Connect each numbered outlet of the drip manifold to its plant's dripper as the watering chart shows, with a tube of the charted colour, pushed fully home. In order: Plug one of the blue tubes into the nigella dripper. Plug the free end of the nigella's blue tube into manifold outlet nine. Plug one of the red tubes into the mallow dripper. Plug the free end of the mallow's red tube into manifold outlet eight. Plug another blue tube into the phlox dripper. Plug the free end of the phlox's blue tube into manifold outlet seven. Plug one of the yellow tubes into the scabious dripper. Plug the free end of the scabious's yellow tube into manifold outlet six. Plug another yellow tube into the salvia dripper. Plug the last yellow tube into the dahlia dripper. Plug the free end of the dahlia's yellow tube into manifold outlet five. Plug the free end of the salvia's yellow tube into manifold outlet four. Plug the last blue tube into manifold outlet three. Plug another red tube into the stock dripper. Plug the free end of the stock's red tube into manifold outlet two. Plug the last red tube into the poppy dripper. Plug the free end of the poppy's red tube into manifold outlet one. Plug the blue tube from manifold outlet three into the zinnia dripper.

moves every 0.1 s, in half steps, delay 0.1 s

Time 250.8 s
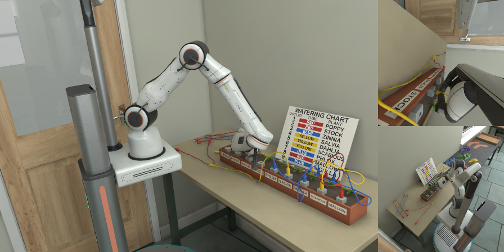C519 R560663602546559567418500557000t524559655i525586656m509565589r486562579l469560572e502537559

R494504494t502509495i501492496
R496504496t503511494i502490496
Rt503512493i502489495
Rt503513493i502488495
hold
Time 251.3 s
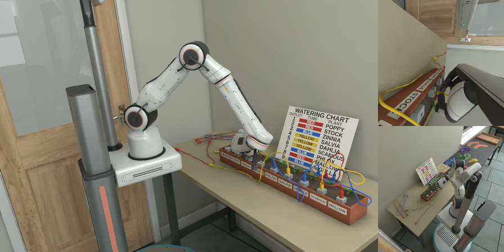C519 R559663601546559567418500557000t524559654i525586656m509565589r486562579l469560572e502537559

hold
Rt505520488i504482490m500499501r500499501l501499501
R496502499t506526483i505476486
R496506499
R497512497t506526483i505475485m500500499r500501499l500501500
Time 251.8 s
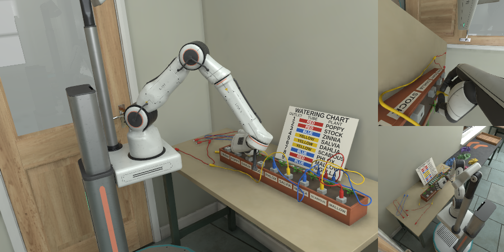C519 R559663601546559567418500557000t524559655i526586656m509564590r486561580l469559573e502537559

R497514497i505475485
R497514497
R497514497
R497514497
R496508496
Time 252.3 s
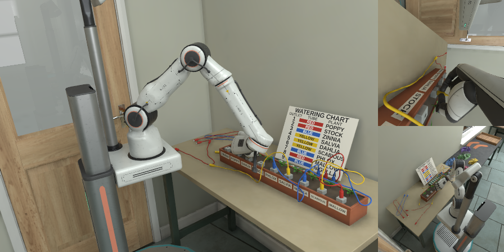C519 R559665601546559567418500557000t523559654i525587657m509564589r486562579l468560572e503539558

R494510497
hold
R493512499
R494512500
R496510499
R496506499
R496502499
R496500499
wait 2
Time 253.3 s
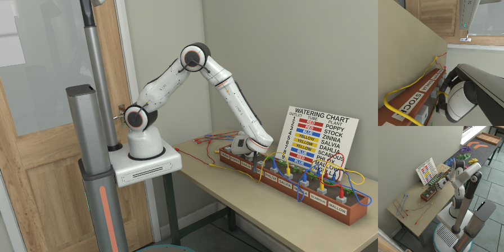C519 R559666600546559567418500557000t522559654i525587657m509564589r486562579l468560572e503539558

Rt503514493i502486493
R497500500t499500500i500499500
Rt500499500i500501500
Rt500498500i500502500
Rt500498500i500503500
Rt500498500
Ri500501500
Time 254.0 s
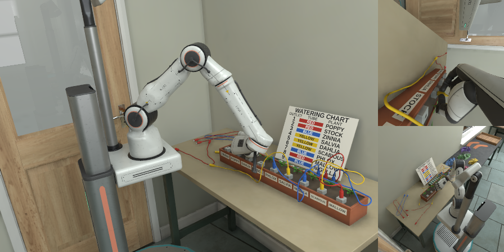C519 R559666600546559567418500557000t522557654i525589657m509564589r486562579l468560572e503539558

Rt501498500i500498500m500500502r500499501l500499501
Rt501492500i500499500m500499508r500497505l501497504
Rt502492500i500498500m500499508r500495507l502496506
Ri500498500m500500509r500498508l501498507
Rm500499506r500500506
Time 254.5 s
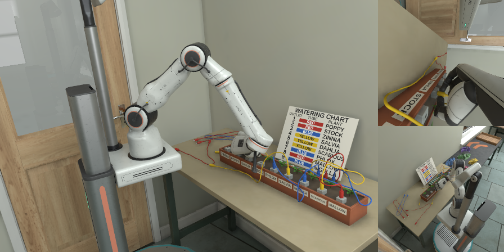C519 R559666600546559567418500557005t524549654i525588657m509563597r486557586l469556577e503539558

R493496493t500494500i499504499m500500503r500501505l500501504
R486492480t500493500i499507499m500500503r500500503l501500502
R481488471i499505499m500500503r500500503l501500502
R480488469i500501500r500499502l501500502
R478488471m500500502l500500502
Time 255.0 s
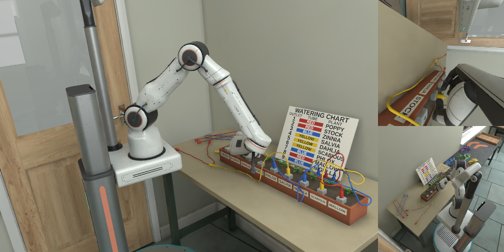C519 R556664596546559567418500557015t524542654i524593656m509562604r486558593l470556583e501537556

R478488471
R477468492497504506500
R476434524492510514500
R473412557483514523500
R469414578479520533500
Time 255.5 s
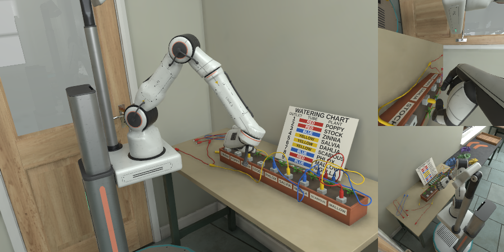C519 R550654595545565561421497561015t524541654i524593656m509562605r486557593l469556584e493529557

R468430594477526539500
R466452604475528543500
R465472611474530544500
R465486611474530544500
R468490611475532543500
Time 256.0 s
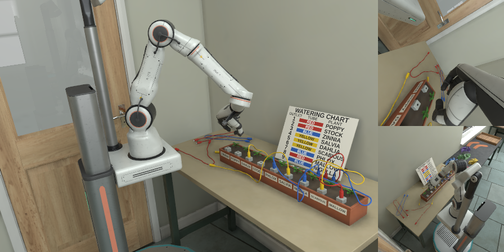C519 R541642621527591531444489582015t524541654i524593656m509562605r486557593l469556584e473515575

R469494607477532541500
R471502608475532543500
R475514609475534543500
R481532604477534541500
R489554598475534540500
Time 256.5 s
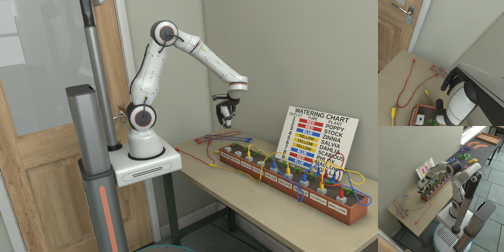C519 R533643646496600505473494596015t524541654i524593656m509562605r486557593l469556584e473515588

R499578579474534539500
R505596558477532536500
R506602534479528530500
R506598514483522523500
R503584503489516514500
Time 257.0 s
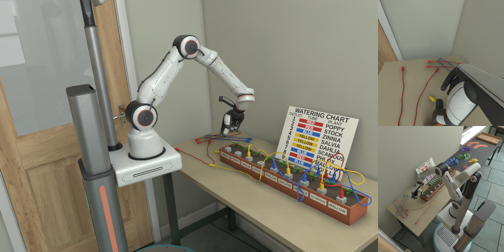C519 R531666664456589486502517599015t524541654i524593656m509562605r486557593l469556584e494533605

R503568497494512509500
R503546494496508504500
R501522496
hold
hold
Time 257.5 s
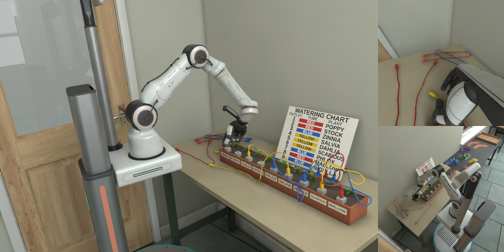C519 R531679664449585485508523597015t524541654i524593656m509562605r486557593l469556584e503544609

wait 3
R500500497
hold
Rt500499501
R500498497
hold
hold
R484512502501498501500
R469528506500496500500t499498500
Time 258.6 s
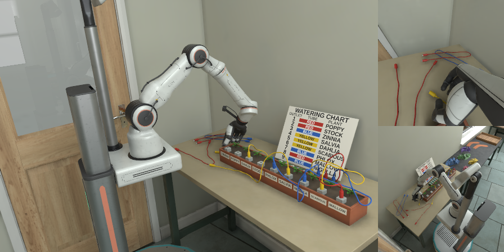C519 R531679664449585485508522597015t525541655i524593656m509562605r486557593l469556584e503544609

R459536508500494500500t499499500
R463532509
R477528503500498500500t500501499
R492522500
R499518499t500501500
